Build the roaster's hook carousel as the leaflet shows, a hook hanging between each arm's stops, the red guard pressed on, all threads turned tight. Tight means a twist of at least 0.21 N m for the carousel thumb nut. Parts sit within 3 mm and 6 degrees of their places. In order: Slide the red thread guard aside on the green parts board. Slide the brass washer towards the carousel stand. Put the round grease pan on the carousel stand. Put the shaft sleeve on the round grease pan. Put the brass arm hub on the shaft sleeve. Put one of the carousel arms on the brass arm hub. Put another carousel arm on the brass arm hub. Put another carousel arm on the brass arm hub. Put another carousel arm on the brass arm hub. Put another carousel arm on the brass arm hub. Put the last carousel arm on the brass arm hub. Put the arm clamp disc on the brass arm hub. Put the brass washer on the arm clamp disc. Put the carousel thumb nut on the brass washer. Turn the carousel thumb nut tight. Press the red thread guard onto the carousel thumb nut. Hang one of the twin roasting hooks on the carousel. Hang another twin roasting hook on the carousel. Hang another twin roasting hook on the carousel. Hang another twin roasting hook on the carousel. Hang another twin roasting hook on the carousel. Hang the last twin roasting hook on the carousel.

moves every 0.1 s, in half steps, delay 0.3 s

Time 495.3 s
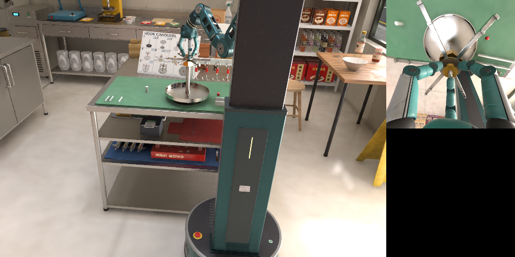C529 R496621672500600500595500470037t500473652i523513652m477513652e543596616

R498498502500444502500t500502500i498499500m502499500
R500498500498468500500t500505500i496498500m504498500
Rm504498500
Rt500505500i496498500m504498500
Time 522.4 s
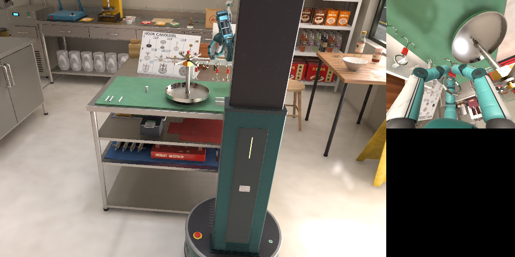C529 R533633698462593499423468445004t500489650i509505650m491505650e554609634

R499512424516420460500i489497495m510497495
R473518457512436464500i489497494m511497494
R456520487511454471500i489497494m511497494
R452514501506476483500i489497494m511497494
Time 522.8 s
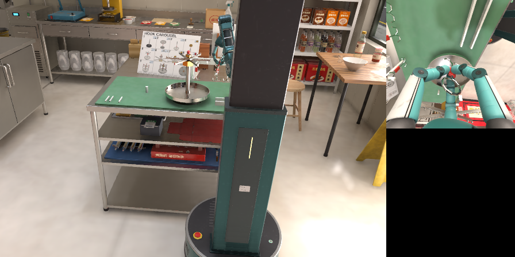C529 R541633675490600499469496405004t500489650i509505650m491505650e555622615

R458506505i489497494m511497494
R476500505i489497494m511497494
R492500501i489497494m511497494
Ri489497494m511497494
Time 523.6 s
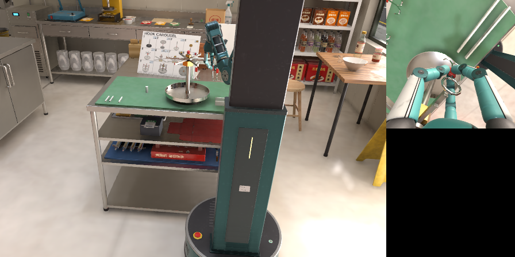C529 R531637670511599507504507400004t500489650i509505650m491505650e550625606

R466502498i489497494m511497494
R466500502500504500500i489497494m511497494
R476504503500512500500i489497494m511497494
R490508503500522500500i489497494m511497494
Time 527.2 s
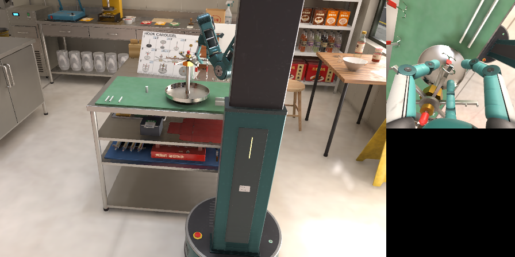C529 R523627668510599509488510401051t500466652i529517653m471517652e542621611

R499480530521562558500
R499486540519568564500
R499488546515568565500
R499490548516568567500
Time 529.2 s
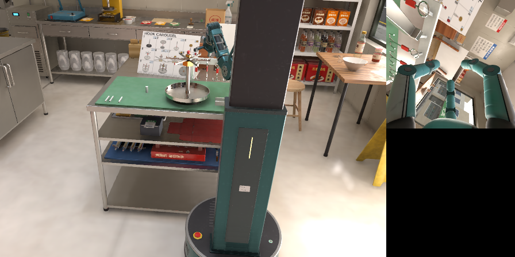C529 R530618713510528596520405525051t500466652i529517653m470517652e551622613

R518526520502562574500
R516528518503562576500
R514530517503560576500
R514530517501560576500
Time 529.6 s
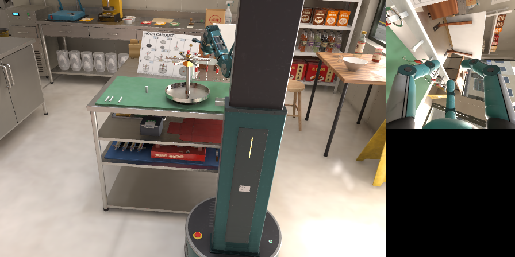C529 R535624719537539584573432500051t500466652i529517653m470517652e550621616

R514532517501558578500
R512532517501558578500
R510534515499556577500
R507532511498552573500
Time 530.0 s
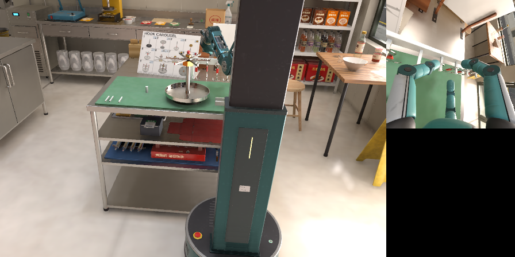C529 R538631722543562565589481459051t500466652i529517653m470517652e551618620

R507530509497544565500
R505534506499530544500
R500536502499516522500
R500524498499506508500
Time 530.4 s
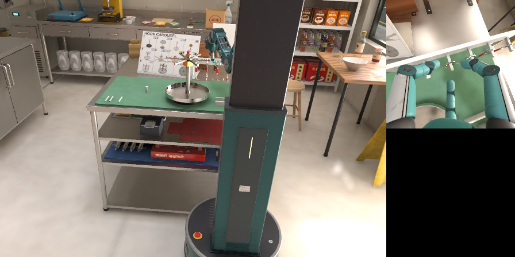C529 R540639725525583550563525427051t500466652i529517653m470517652e554617623

hold
hold
hold
R500514502500498498500
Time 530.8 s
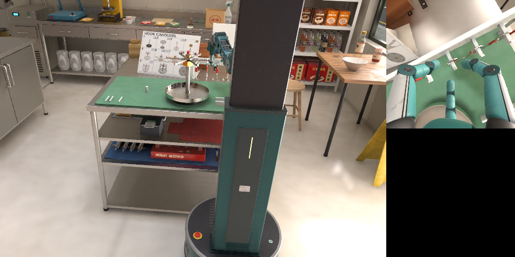C529 R540645725517587547550534420051t500466652i529517653m470517652e555618622

R502530502
R500534502
R498532502t500502500i499499500m502499500
R500532502i496498499m503498500
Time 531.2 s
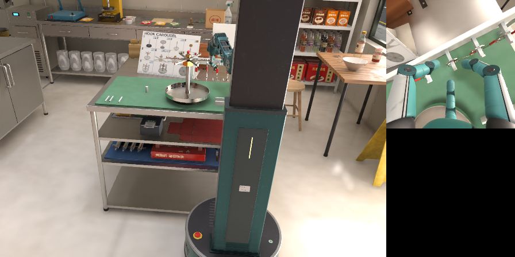C529 R540647725517586547551533421051t500466652i529517653m470517652e555618622

R503534506i498499500m501499500
R507534509t500504500i496498500m504498500
R509530509t500507500i496498500m506497500
R509524511t500509500i496498500m508495500
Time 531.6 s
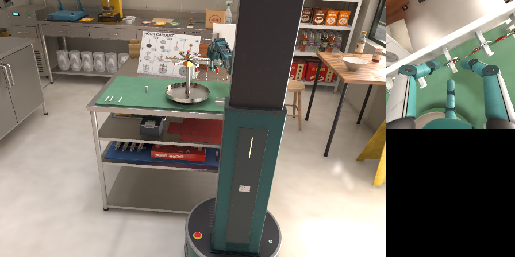C529 R540655726517586547551533421047t500468652i527516652m472516652e556619621

R509516511t500506500i494497500m505497500
R511510509t500504500i491495500m504498500
R509506507t500504500i496498500m504498500
Rt500504500i496497500m504498500
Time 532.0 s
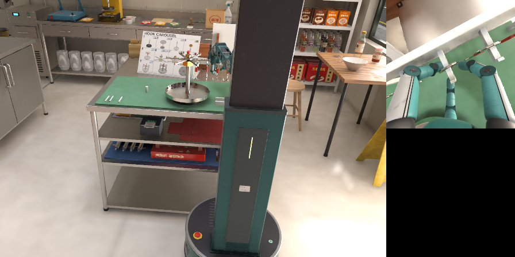C529 R542660728517586547551533421034t500476652i523513652m479512652e556618623

R502500502t500504500i497498500m504498500
Rt500501499i497498499m502499499
Rt500505498i493496497m506496497
Rt500504500i497499500m503498500
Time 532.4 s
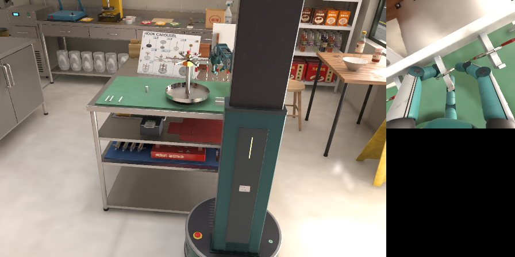C529 R543662730517586547551533421023t500480652i517510652m482510652e557617624

Rt500501500i497499499m502499499
Rt500502499i496497498m504498498
Rt500505498i493496497m507496497
Rt500506498i493496497m507496497
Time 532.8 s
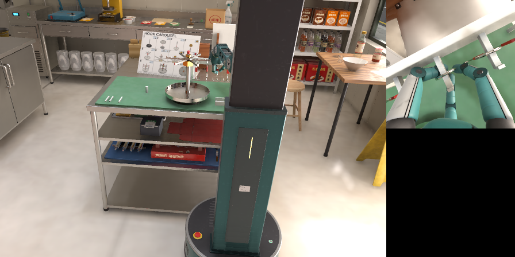C529 R544662730517586547551533421012t500485651i512507651m487507651e557617624

R500492498
R500480498t500505498
R499478492496500500500i496498498m505497498
R500486478488500499500
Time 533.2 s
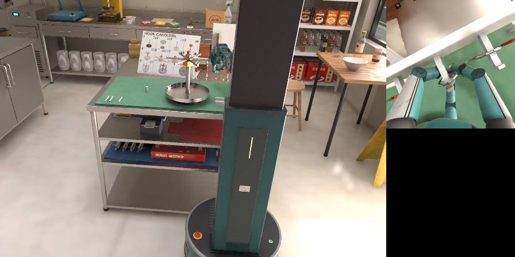C529 R544662730517586547551533421005t500487651i508505650m491505649e557617624

R498490466482500500500t500505498i496497498
R497486460476500503500m506496497
R497484460474500503500t500506498i495497498
R498482466476500501500t500507497i494496497m507495496
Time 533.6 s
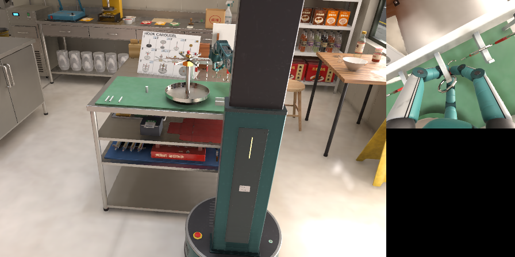C529 R543658726517589542551529419003t500488651i507504649m492505650e557618623

R499486476482500500500i493496496m508495495
R499492490490500501500t500507496m509495495
hold
hold
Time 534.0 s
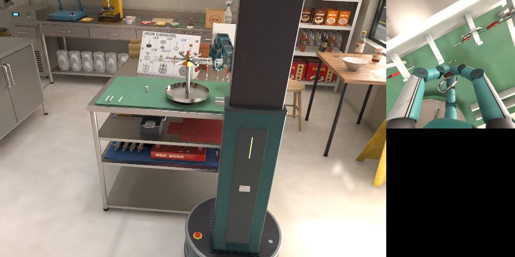C529 R543655718516595526551515415002t500488651i506504650m492505650e557617624

R490476481498498500500
R476450463498494500500
R463430444498492500500
R458416432498490502500
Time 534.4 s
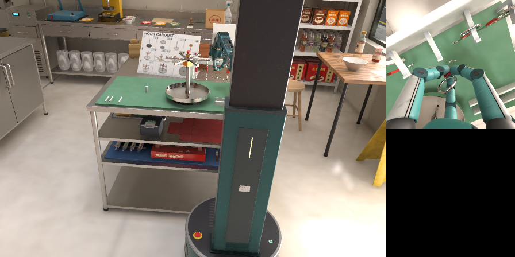C529 R543654716515596523551513415002t500488651i506504650m492505650e557616625

R457410426500488504500
R459410424502486504500
R459412424505486506500
R459412422507484507500
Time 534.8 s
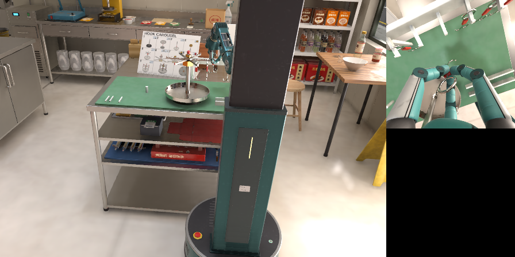C529 R536640706513596524555513418002t500488651i506504650m492505650e554618622

R458416416509482509500i494496496m508494495
R456422412509480511500i494496496m508494495
R451436409507476511500i494496496m508494495
R443450406503472510500i494496496m508494495
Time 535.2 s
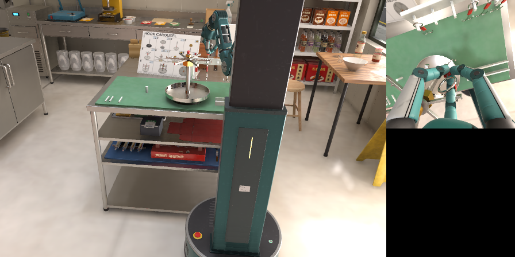C529 R525618687505595531565521427002t500488651i506504650m492505650e550619619

R433470405497468510500i494496496m508494495
R425490406493466511500t500508496i494496496m508494494
R431516407487468508500m508493494
R447540407482472500500m508493494
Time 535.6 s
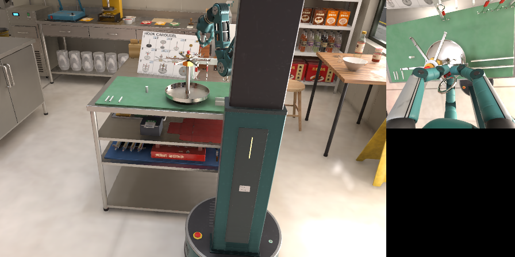C529 R514606668491593536575530441002t500488651i506503650m492505650e545619617

R480566414479480490500m508493495
R512584424480490482500i495496497m507493495
R538594443485500476500i495496497m507493495
R554592462493506475500i495496497m508493495
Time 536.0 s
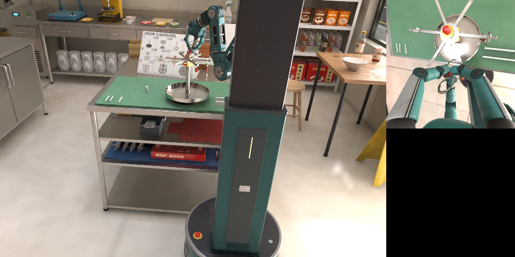C529 R501611647482596523586527456002t500488651i506503649m492505650e541621609

R555578484504506481500i495496496m508493495
R547560503513504486500i495496496m507493494
R520534520511502493500i495496496m507493494
R495510529i495496497m507493495
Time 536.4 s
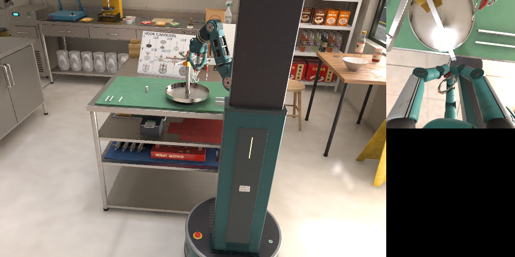C529 R510631636499599515588508454002t500488651i506504650m492505650e551628594

R488500521i495496497m507493495
R495500509i495496497m507493495
Ri495496497m507493495
Ri495496497m507493495
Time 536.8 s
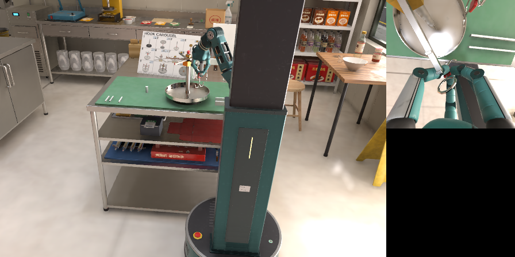C529 R513637640504598521588507453002t500488651i506504649m492505649e558630587

Ri495496497m507493495
Ri495496497m507492495
R495500509498500500500i495496497m507492495
R488498521496498500500i495496497m507492495
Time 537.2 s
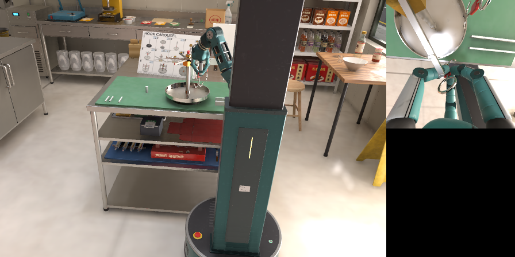C529 R513637641504598521588507453002t500489651i506504649m492505649e557630588

R485496530494498499500i495496497m507492495
R486498532i495496497m507492495
R489502525500506500500i495496497m507492495
R493506513502518502500i495496497m507492495
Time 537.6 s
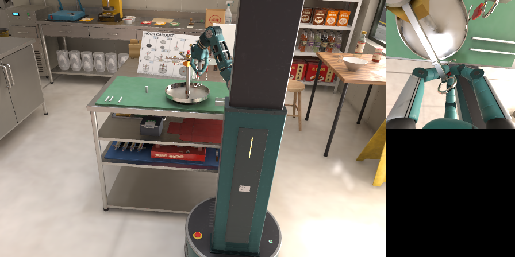C529 R511637643503598519589506454002t500488651i506504650m492505650e556630590

R498506502500520502500i495496497m507492495
R500504500500512500500i495496497m507492495
Ri495496497m507492495
Ri495496497m507492495
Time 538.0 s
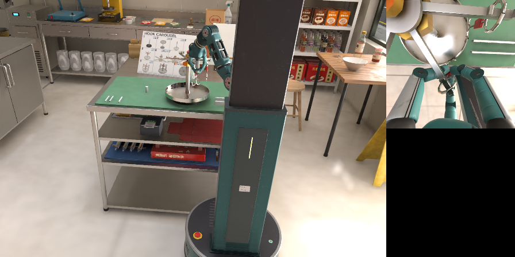C529 R509637648505598518586505449002t500488651i506504650m492505650e553629594

Ri495496497m507492495
Ri495496497m507492495
R500500500498502502500i496496497m507492494
R500502500i496496497m507492494
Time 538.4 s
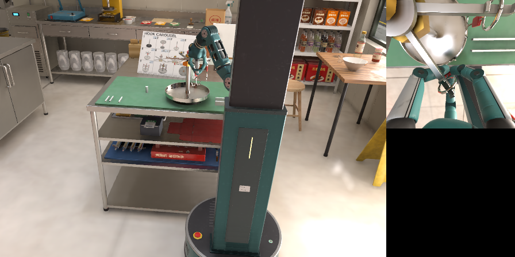C529 R509638648506598517583505444002t500488651i506504650m492505650e552629594

R500508500i496496497m507492494
R502508500i496496497m507492495
R500504500i496496498m507492495
Rt500504498i498498499m504496498
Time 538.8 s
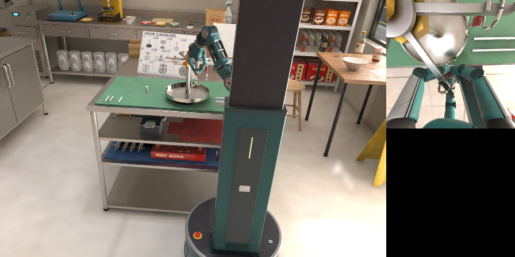C529 R509638648505598517582506443002t500488651i506504650m492505649e553629594

Rt500501500i499500500m501500500
Rt500499500i501500500m499500500
Rt500498500i502501500m499501500
Rt500498500i502501500m498501500
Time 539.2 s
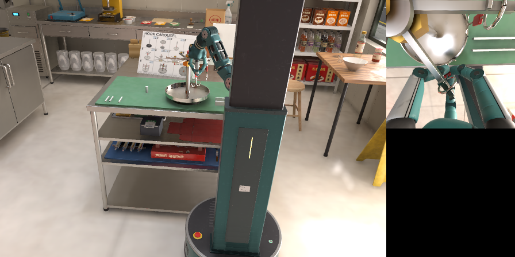C529 R509639648505598517582506443002t500488651i506504650m492505650e553629593

Rt500497500i503502500m498501500
Rt500491500i510506501m491505501
Rt500485501i516509502m485509502
Rt500484501i518510502m483510502
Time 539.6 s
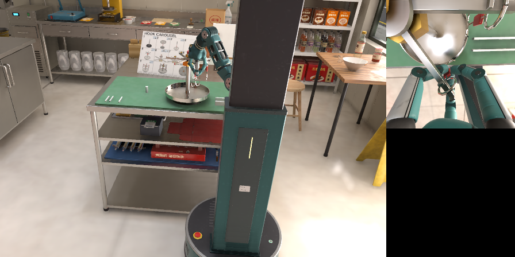C529 R509639648505599517582505443007t500486651i508505650m490506650e553629593

Rt500489501
Ri507504501
hold
Ri502501500
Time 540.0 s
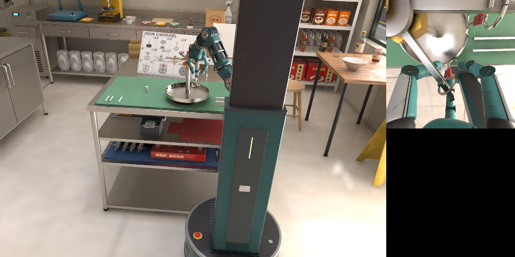C529 R509639648505598517582505443042t500469652i525514652m475515652e553629593

hold
R498494498
R492484497
R489468495
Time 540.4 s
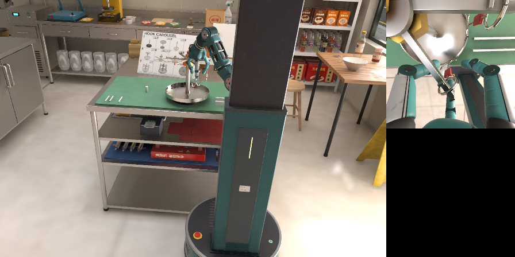C529 R509639648505598517582505443051t500466653i529517652m471517652e553629593

R494450497
R498436498502500502500
R500428500507502505500
R503434510511498507500
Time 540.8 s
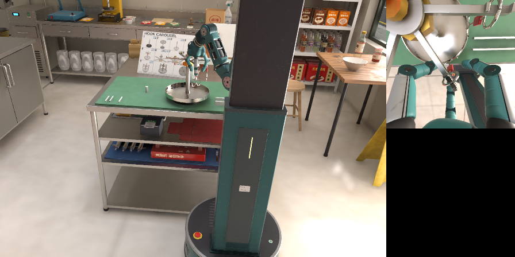C529 R508636647505598517582506443051t500466653i530517652m471517652e551628595

R505446528515490504500
R513462559518484498500
R521480594517482490500
R523496616514480482500
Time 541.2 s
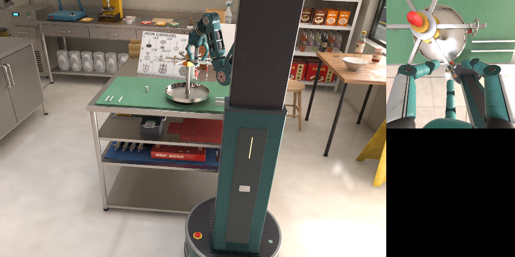C529 R508620649500597523583513445051t500466653i530517652m471517652e544625602

R522506624512480481500
R520514625510476481500
R518522623508474483500
R516532621507474489500
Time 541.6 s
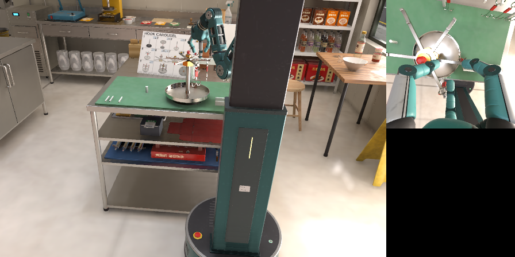C529 R512616670505594534591510459051t500466653i530517652m471517652e544621612

R514542619505472493500
R505550616508474501500
R491558614509478511500
R482562605508484517500
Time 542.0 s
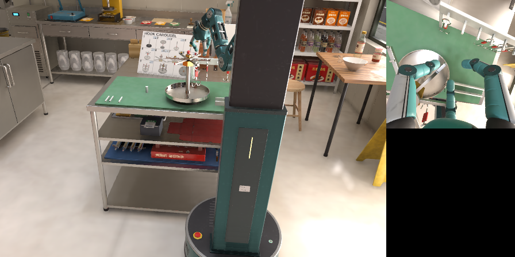C529 R516622697509591540597501477051t500466653i530517652m471517652e547615624

R478566591507490523500
R481566565505494524500
R489560531502498516500
R497542508
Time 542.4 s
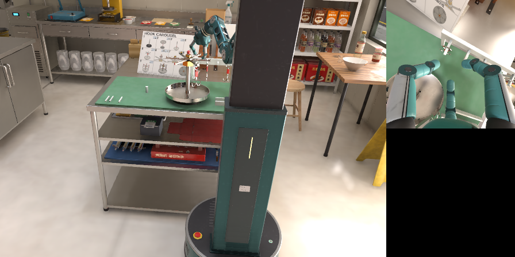C529 R514634721495590544599509492051t500466653i530517652m471517652e551609633

R498520498
R498506498500498502500
hold
R500500500500500500500
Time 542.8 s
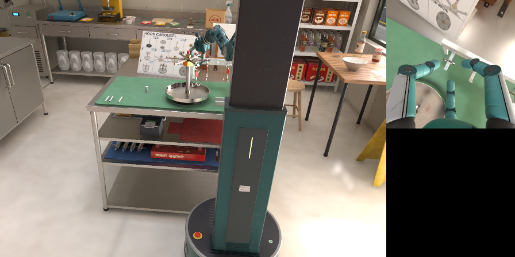C529 R512644728487588545598518493051t500466653i530517652m471517652e553606637

R500508500
R498522500
R496532498
R498532498
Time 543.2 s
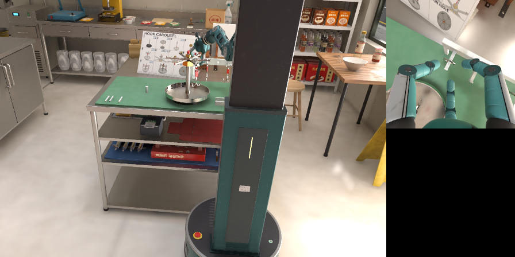C529 R512645728486588545598519494051t500466653i530517652m471517652e553606637

R500532502t500502500i499499500m501499500
R501532506t500505498i494496498m506497498
R499532508t500505500i496498500m504498500
R495532509t500504501i497498501m503498501
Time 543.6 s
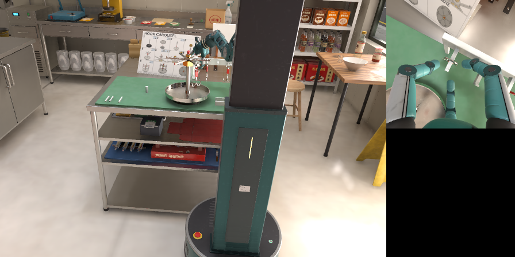C529 R511651727486588545598519494051t500466653i530517652m471517652e553607636

R491528511t500508501i494497501m506497501
R489522513t500505500i496498500m503498500
R491514513t500506500i493496500m507496500
R491506509t500505500m504498500
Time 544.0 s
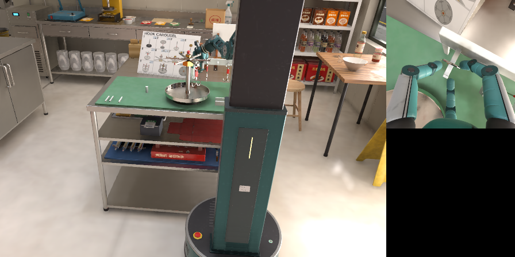C529 R511659729486588545598519493041t500472653i525515652m475514652e552605638

R495500507t500505500i496498500m504498500
Rt500504500i496498500m504497500
R500500502t500503499i497498499m504498499
Rt500506498i493496497m508495497
